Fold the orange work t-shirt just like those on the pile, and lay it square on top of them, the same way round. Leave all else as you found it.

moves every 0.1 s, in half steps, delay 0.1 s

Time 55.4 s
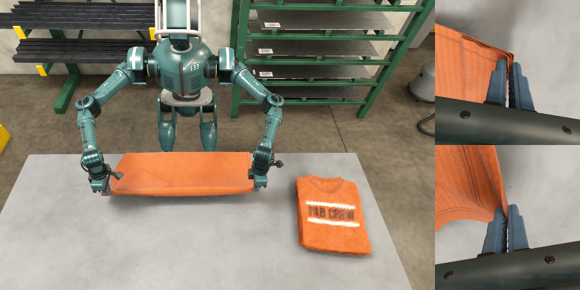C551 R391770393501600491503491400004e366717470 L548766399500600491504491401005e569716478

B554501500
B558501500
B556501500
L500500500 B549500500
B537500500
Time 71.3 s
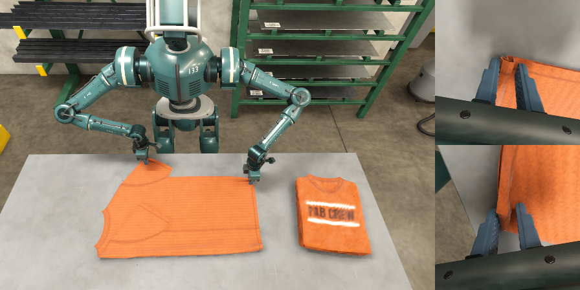C551 R419793452501600500505499400022e346717462 L547791425500600499504499400020e593703475

R500506502502500500490 L502506502502500500490
R500504502502502502490
hold
R498506502502500500503
R498506502500500500494 L500504504502500500493
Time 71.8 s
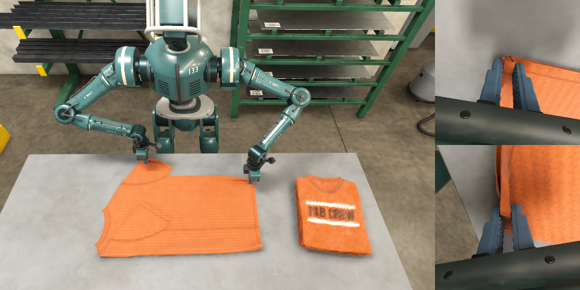C551 R419793453500600500504500400015e346717462 L548791425500600499504499400014e593703475

R498504500500500500493 L500506504502500500493
R500504502502500500494
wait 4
L500504502
hold
R498506502 L500506502
hold
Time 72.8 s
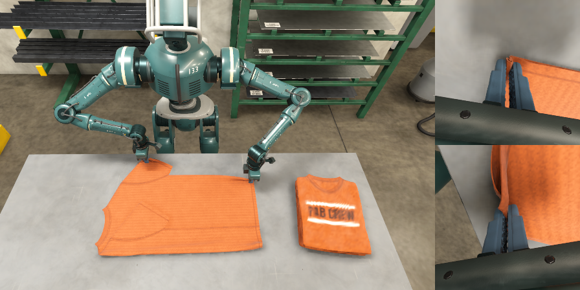C551 R419793453501600500504500400004e346717462 L548791425500600499504499400006e593703475

R500504502
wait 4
R498506502
hold
hold
R500504502
hold
hold
hold
R498506502
hold
hold
R500504502
hold
hold
hold
R498506502
L500504502
hold
R498504502 L500506502
hold
hold
R500506500
hold
hold
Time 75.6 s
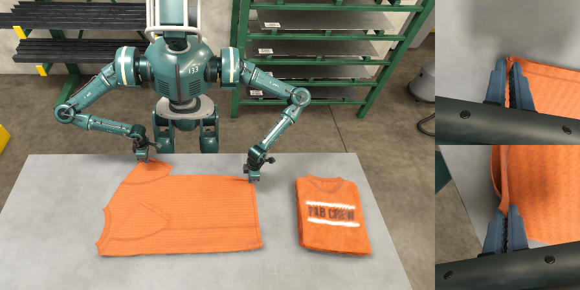C551 R419793453501600500504500400004e346717462 L548791425500600499504499400006e593703475

hold
R498504502
hold
hold
hold
hold
R500506500
hold
hold
R498504502
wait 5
R500500502 L500500502
R500494502 L500496504
R500488502 L500490502
R498484502 L500484502
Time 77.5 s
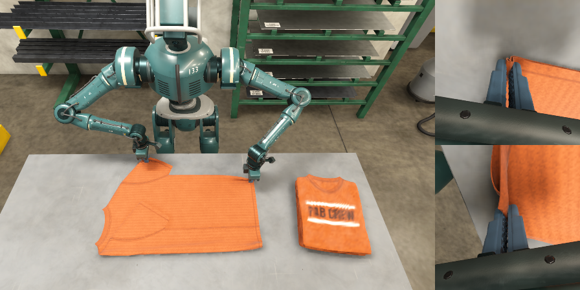C551 R419792453501600500504500400004e346717462 L548791426500600500504500400005e594703476

R498484502500500502500 L500484502502500500495
R500488502 L500488502
hold
R500498500
hold
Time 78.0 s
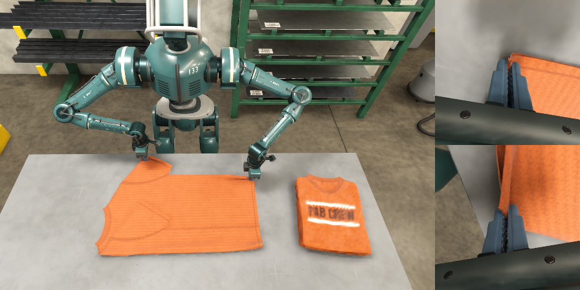C551 R419789453500600500504500400004e346716462 L548788426500600501504501400003e594701476

hold
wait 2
B495500500
B483500500
B467500500
R500498504500500500500 B455500500
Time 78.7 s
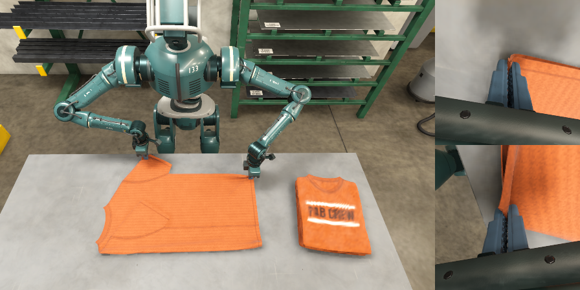C551 R418789457500600500504500400004e346715465 L547788430500600501504501400003e594702479

B450500500
B453500500
L500500500 B464500500
B480500500
hold
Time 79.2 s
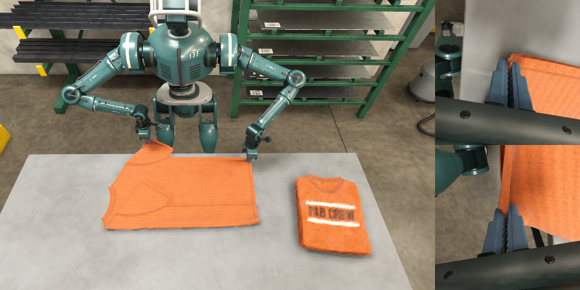C551 R418788480500600500504500400004e345715488 L547788453500600500504500400003e593701503

hold
hold
hold
hold
hold
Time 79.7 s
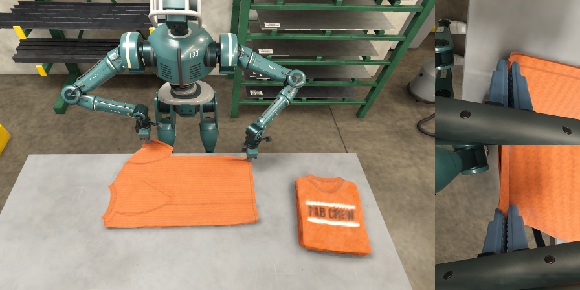C551 R418789481500600500504500400004e345715489 L547788454500600501504501400003e593701504

R500498498
R500490496 L500494498
R500476494 L500488496
R500460486 L500480492
R500446480 L500474488
R501434474 L502470486
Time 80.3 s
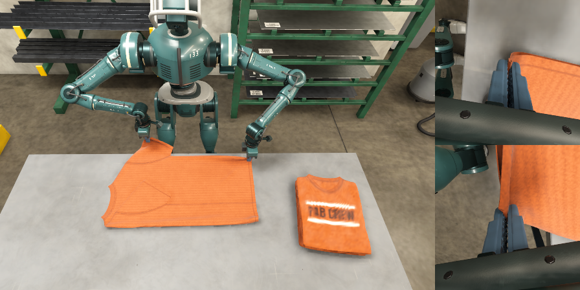C551 R418784479500600500504500400004e344713488 L547785453500600501504501400003e594701504

R501430470 L502468484
R501432466 L502468484498500500500
R501438464 L500472482
R501444460 L500478482
R501448456 L502480480
